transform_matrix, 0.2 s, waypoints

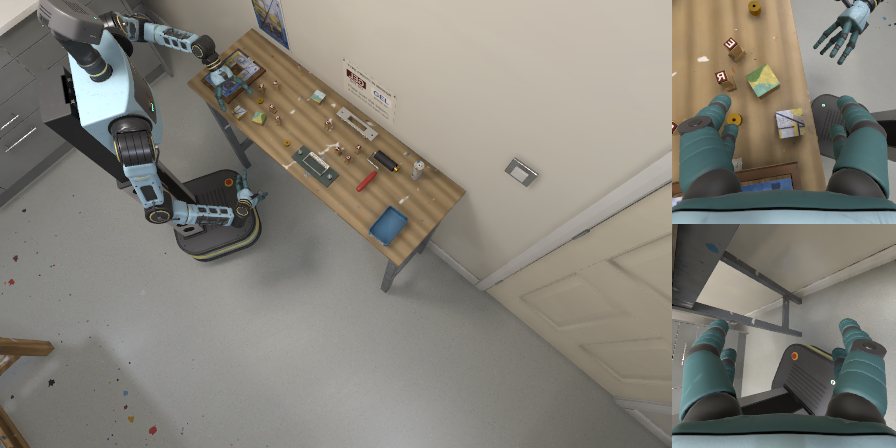R 301 -174 692, 33 77 -54, 36 -63 -69, 112, tips 19 -66 131, 19 66 131, -19 66 131, -19 -66 131. L 368 99 919, 18 -58 -80, -95 -30 0, 110, tips 19 63 131, 19 -63 131, -19 -63 131, -19 63 131. Base. Camera 468 -1014 2324, 6 32 -95, 94 -34 -5
right matrix: 0.872 0.359 0.332 0.301 -0.036 -0.631 0.775 -0.174 0.488 -0.688 -0.538 0.692; gripper: 0.112; thumb: 0.019 -0.066 0.131; index: 0.019 0.066 0.131; middle: -0.019 0.066 0.131; ring: -0.019 -0.066 0.131
left matrix: 0.235 -0.955 0.182 0.368 -0.760 -0.297 -0.578 0.099 0.606 -0.003 -0.796 0.919; gripper: 0.110; thumb: 0.019 0.063 0.131; index: 0.019 -0.063 0.131; middle: -0.019 -0.063 0.131; ring: -0.019 0.063 0.131
base: 0.000 0.000 0.000

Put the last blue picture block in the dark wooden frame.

right matrix: 0.873 0.358 0.331 0.301 -0.036 -0.630 0.776 -0.174 0.486 -0.690 -0.537 0.692
left matrix: 0.339 -0.899 0.277 0.362 -0.696 -0.438 -0.569 0.084 0.633 0.000 -0.774 0.912; gripper: 0.111; index: 0.019 -0.064 0.131
base: 0.000 0.001 0.000
